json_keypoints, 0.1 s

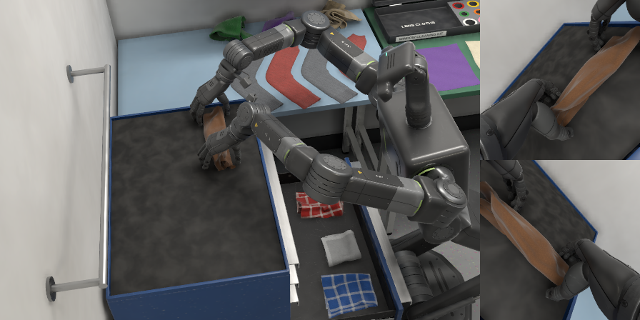R 598 -297 975, 0 0 -100, 97 26 0, 78, tips 15 0 124, 21 93 126, 4 93 125, -12 94 122, -28 95 107. L 591 -104 975, -1 0 -100, -97 26 0, 74, tips 15 -2 124, 21 -91 125, 4 -92 125, -13 -92 122, -27 -93 108. Base. Camera 631 1178 2286, -5 -70 -72, -99 13 -6
{"right": {"points": [598.1, -297.6, 1094.6, 551.0, -310.1, 974.5, 645.8, -284.8, 974.7], "thumb": [15.0, 0.1, 124.4], "index": [20.8, 92.9, 125.6], "middle": [4.2, 93.3, 125.2], "ring": [-12.3, 93.7, 121.9], "little": [-27.9, 94.8, 107.2]}, "left": {"points": [591.7, -103.7, 1094.9, 545.6, -92.1, 975.1, 636.6, -116.5, 974.8], "thumb": [14.9, -2.2, 124.3], "index": [21.2, -91.2, 125.1], "middle": [4.4, -91.7, 125.1], "ring": [-12.6, -91.9, 121.7], "little": [-27.3, -92.7, 107.9]}, "base": [0.0, 0.0, 0.000]}

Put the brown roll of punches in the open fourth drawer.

{"right": {"points": [598.5, -297.3, 1092.2, 551.4, -309.8, 972.1, 646.1, -284.6, 972.3], "index": [20.8, 93.1, 125.6], "middle": [4.1, 93.4, 125.2], "ring": [-12.2, 93.9, 121.9], "little": [-27.4, 94.4, 107.1]}, "left": {"points": [591.8, -104.4, 1091.8, 545.5, -92.7, 971.9, 636.8, -117.2, 971.6], "thumb": [15.0, -1.8, 124.2], "index": [21.1, -91.4, 125.1], "middle": [3.6, -91.5, 125.6], "ring": [-12.6, -92.1, 121.7], "little": [-27.2, -93.0, 108.2]}, "base": [-0.1, 0.1, 0.000]}
